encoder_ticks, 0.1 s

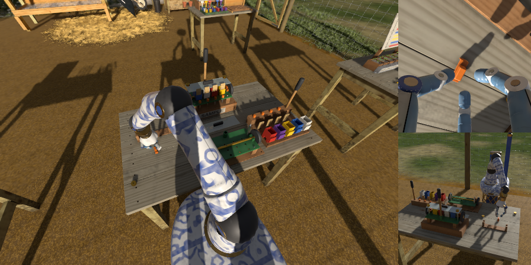R joints -13 48 15 92 -35 37 137, 579 176 58, 19 -10 -98, 2 -99 10, 32, tips 0 -24 147, 21 12 147, -21 12 146. Torso joints 585. Base. Camera 12 123 785, 60 -23 -77, -36 -93 0
1902,2599,2213,3094,1652,2470,3612,32,0,-24,147,21,12,147,-21,12,146,585,0,0,2048

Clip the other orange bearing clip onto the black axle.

1898,2617,2206,3089,1646,2455,3613,32,0,-24,147,20,11,147,-20,12,146,585,0,0,2048
